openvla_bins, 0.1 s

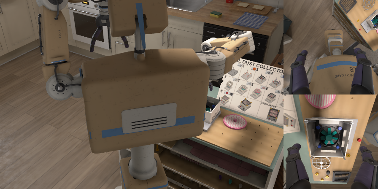R 344 15 1749, 2 83 56, -55 48 -69, 126, tips 0 -88 138, 0 87 139. L -136 -201 1346, 2 83 56, 97 -14 18, 126, tips 0 75 146, 0 -74 147. Base. Camera 1148, -2 -83 -56

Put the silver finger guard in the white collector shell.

129 128 127 128 128 128 255 128 128 128 128 128 128 129 129 127 128 128 128 255 128 128 128 128 128 128 132 130 128
